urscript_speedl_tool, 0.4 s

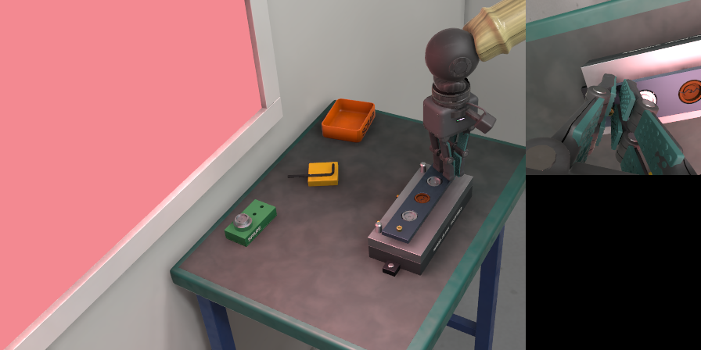R 229 857 1043, 0 100 0, -90 0 -44, 8. Camera 1746, -8 62 78, 99 13 0

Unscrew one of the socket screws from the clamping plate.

speedl(in_tool([-0.012, -0.028, -0.001, 0.02, 0.00, -2.06]), a=5)
rq_move(255)
